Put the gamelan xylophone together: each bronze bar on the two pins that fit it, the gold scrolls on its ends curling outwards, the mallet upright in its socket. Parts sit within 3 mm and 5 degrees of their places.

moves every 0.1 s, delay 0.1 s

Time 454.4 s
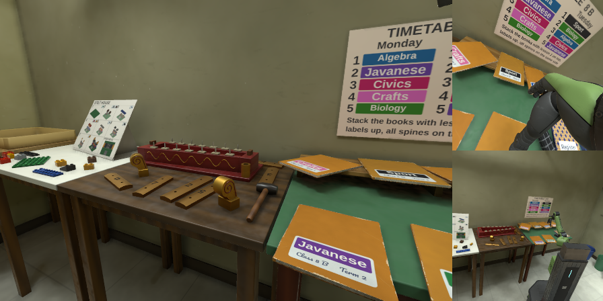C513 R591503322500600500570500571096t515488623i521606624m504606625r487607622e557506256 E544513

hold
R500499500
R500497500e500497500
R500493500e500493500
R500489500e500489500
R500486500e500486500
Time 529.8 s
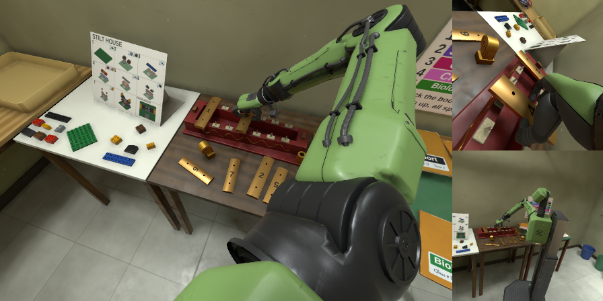C552 R517636399508597522406500534022t519522607i519571608m506545563r490543555e564537340 E454553

R499509500e499512500
Re499505500
hold
hold
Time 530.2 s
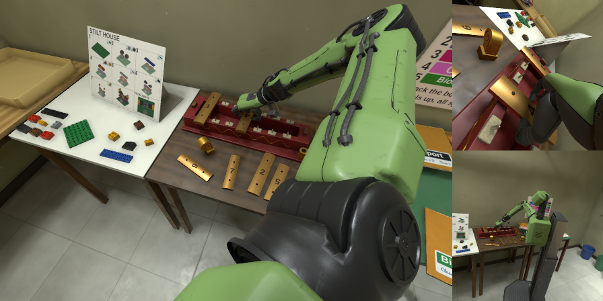C553 R517636399508597522406500534022t519522607i519571608m506545563r490543555e563536339 E454553

hold
R500500500t501516494i501486494
Rt500506498i500495498
Rt500499500i500501500
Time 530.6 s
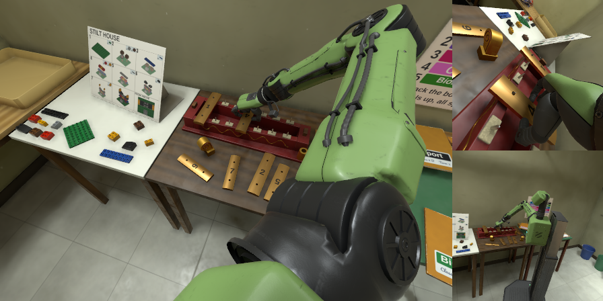C553 R517636399508597522406500534022t519522607i519571608m506545563r490543555e564537339 E454553

Rt500498500i500502500
Rt499496500i500503500
Rt498496500i500504500
Rt498496500i499504500m500499505r500498505
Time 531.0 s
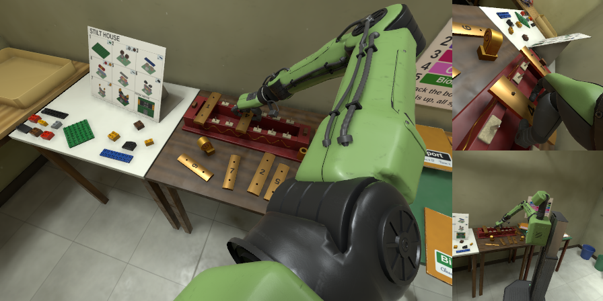C552 R517636399508597522406500534025t518519608i518574608m506545563r490543555e563536340 E454553

Rt499499499m500498507r500497506
Ri498501499m500498508r500497507
Rm500500506r500499506
Rt499500500m500501504
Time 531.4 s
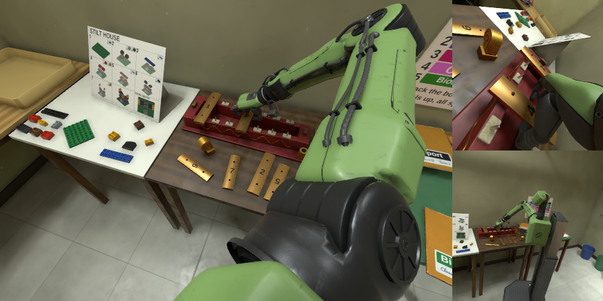C552 R517636399508597522406501534029t517516607i517577608m506543570r490540561e563536340 E454553

Rr500501503
hold
Rm500500501
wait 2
R500495500e500495500
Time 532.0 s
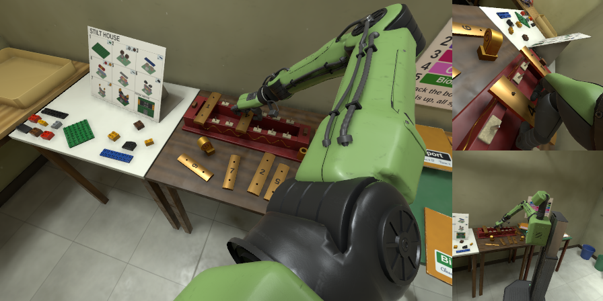C552 R517636399508597522406501534029t516516607i516577607m506544574r490540566e563536340 E454553

R500487500e500487500
R500481499e500482500
R500482499e501482500
R500489499e500489500
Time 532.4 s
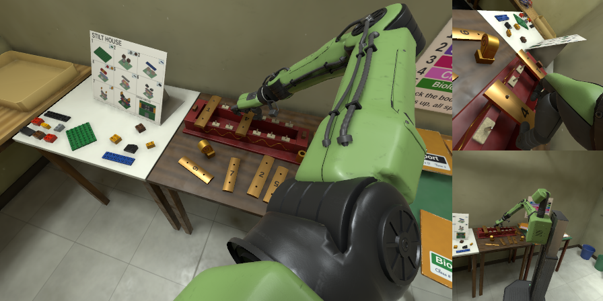C552 R517636399508597522406501534029t516516607i516577607m506544574r490540566e563537340 E454553

hold
hold
hold
hold
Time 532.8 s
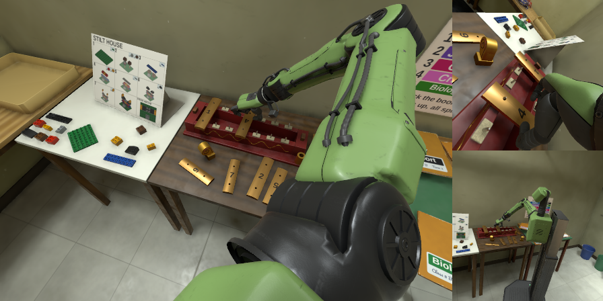C552 R517636399508597522406501534029t516516607i516577607m506544574r490540566e563536340 E454553

B499500499
B491500491
R500499500 B476500478
R503498498 B460501464
R505497496 B450502454
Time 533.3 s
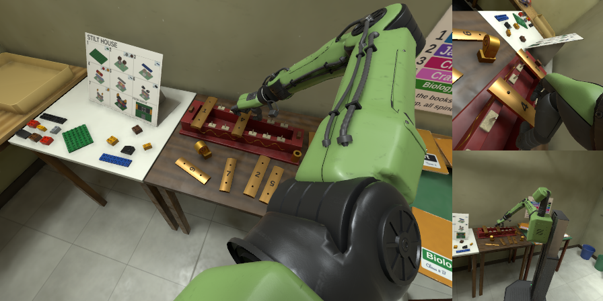C553 R518637399509597521406501534029t516516607i516577607m506544574r490540566e565536339 E454553

R504498497 B448502451
B453502458
B464501468
B481501483
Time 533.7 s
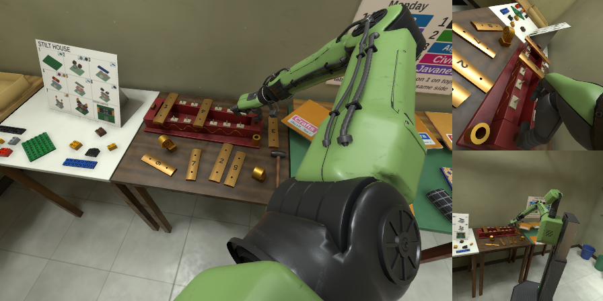C552 R517636400508597522406500534029t516516607i516577607m506544574r490540566e562537341 E454553

R496500501
hold
hold
hold
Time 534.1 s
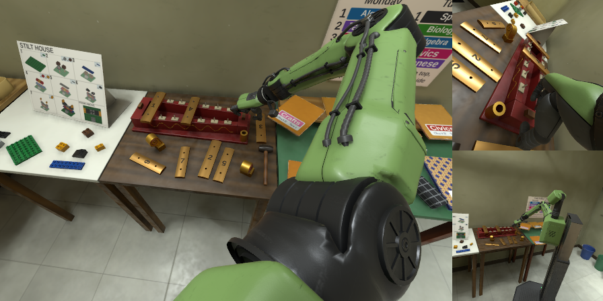C553 R517636399508597522406500534029t516516607i516577607m506544574r490540566e564536340 E454553

hold
hold
hold
hold
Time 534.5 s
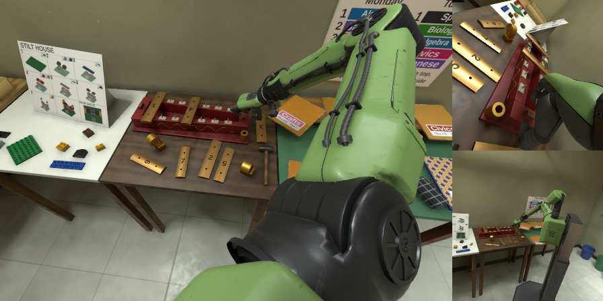C552 R517636399508597522406500534029t516516607i516577607m506544574r490540566e563536340 E454553

hold
R501499500t500499500i500501500
R506499501499497500500t500499501i500501501
R512498502497494501500
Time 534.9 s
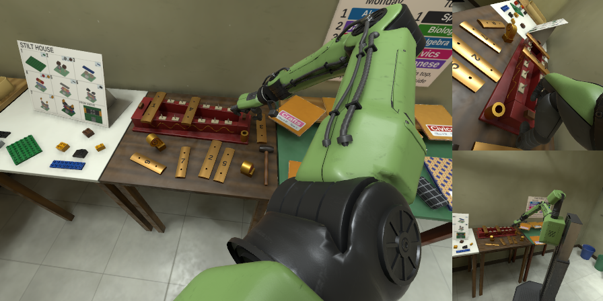C552 R517636399508597522406500534029t516516607i516577607m506544574r490540566e563536340 E454553

R520497503496491501500
R526494503496489502500
R528493502495489502500
R527491500495489501500
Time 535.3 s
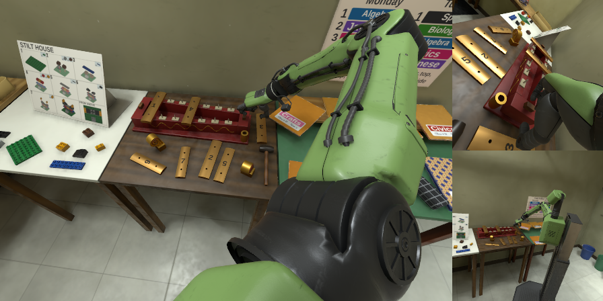C552 R525635400504598518402500522031t516516608i516578608m506544574r490540566e566538339 E454553

R523492499497491500500
R518493499498493500500
R510496498
hold
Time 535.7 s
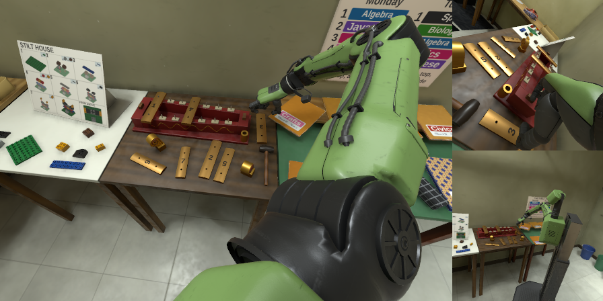C552 R535631400501599513400499508031t516515608i516578608m506544574r490540566e567540338 E454553

hold
hold
hold
hold
